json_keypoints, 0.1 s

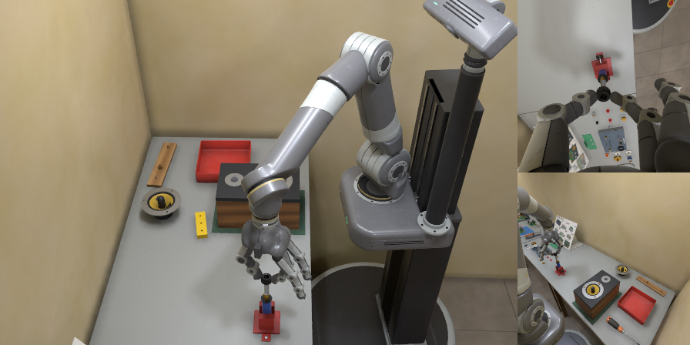R 412 347 204, 0 5 -100, -94 35 2, 21, tips 0 -23 175, 30 95 176, 0 21 178, -30 95 176. Base. Camera 450 1254 1331, -2 -75 -66, -100 5 -2
{"arm": {"points": [411.4, 340.4, 323.9, 430.9, 339.8, 203.7, 392.4, 354.1, 204.4], "thumb": [0.0, -23.3, 175.4], "index": [30.3, 94.6, 175.9], "middle": [0.0, 21.1, 178.3], "ring": [-30.3, 94.8, 176.0]}, "base": [0.0, 0.0, 0.000]}

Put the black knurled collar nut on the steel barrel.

{"arm": {"points": [411.3, 340.4, 317.7, 424.0, 342.5, 197.7, 399.4, 351.7, 198.1], "thumb": [0.0, -16.3, 172.7], "index": [30.3, 95.4, 176.0], "middle": [0.0, 8.9, 173.8], "ring": [-30.3, 94.4, 176.1]}, "base": [0.1, 0.0, 0.000]}
